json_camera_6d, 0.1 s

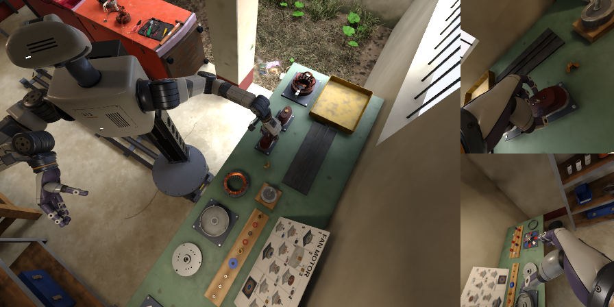R -483 167 646, 79 58 19, -60 80 5, 96, tips 15 -12 123, 21 106 124, 4 106 125, -13 107 122, -28 104 102. L 200 -94 1105, -6 27 96, -86 -51 9, 18, tips 21 -25 108, 23 -71 109, 6 -45 63, -10 -43 56, -22 -42 51. Base. Camera 1082, -5 -38 -92
{"right": {"position": [-0.483, 0.167, 0.646], "rotation": [0.118, 0.154, -0.981, -0.601, 0.797, 0.053], "gripper": 0.096, "thumb": [0.015, -0.012, 0.123], "index": [0.021, 0.106, 0.124], "middle": [0.004, 0.106, 0.125], "ring": [-0.013, 0.107, 0.122], "little": [-0.028, 0.104, 0.102]}, "left": {"position": [0.200, -0.094, 1.105], "rotation": [-0.511, 0.818, -0.266, -0.858, -0.507, 0.089], "gripper": 0.018, "thumb": [0.021, -0.025, 0.108], "index": [0.023, -0.071, 0.109], "middle": [0.006, -0.045, 0.063], "ring": [-0.010, -0.043, 0.056], "little": [-0.022, -0.042, 0.051]}, "base": [0.000, 0.000, 0.000]}

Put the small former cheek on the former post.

{"right": {"position": [-0.483, 0.168, 0.646], "rotation": [0.117, 0.154, -0.981, -0.601, 0.798, 0.053], "gripper": 0.096, "thumb": [0.015, -0.012, 0.123], "index": [0.021, 0.106, 0.124], "middle": [0.004, 0.106, 0.125], "ring": [-0.013, 0.107, 0.122], "little": [-0.028, 0.104, 0.102]}, "left": {"position": [0.200, -0.094, 1.105], "rotation": [-0.510, 0.818, -0.267, -0.858, -0.506, 0.089], "gripper": 0.002, "thumb": [0.023, -0.044, 0.100], "index": [0.019, -0.054, 0.105], "middle": [0.006, -0.045, 0.063], "ring": [-0.010, -0.043, 0.056], "little": [-0.021, -0.041, 0.052]}, "base": [0.000, 0.000, 0.000]}
